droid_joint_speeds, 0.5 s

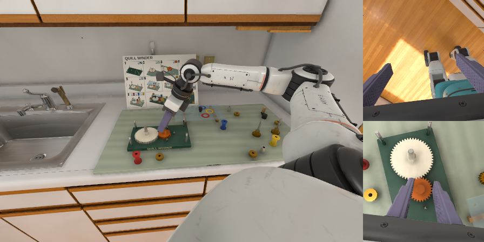R joints 116 83 -113 107 -87 66 3, 491 -407 76, 41 15 -90, 36 -93 0, 38. L joints 142 48 -104 117 131 -97 67, 319 192 244, 0 0 -100, 0 -100 0, 128. Torso joints 382. Base. Head -51 35. Camera 125 -69 443, 51 -64 -57, -78 -62 0

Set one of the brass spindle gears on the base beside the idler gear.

[0.19, -0.42, -0.10, -0.77, 0.16, 0.25, 0.12, 0.70, 0.00, 0.00, 0.00, 0.00, 0.00, 0.00, 0.00, 0.00, 0.000, 0.000, 0.000, 0.000, 0.00, 0.00]
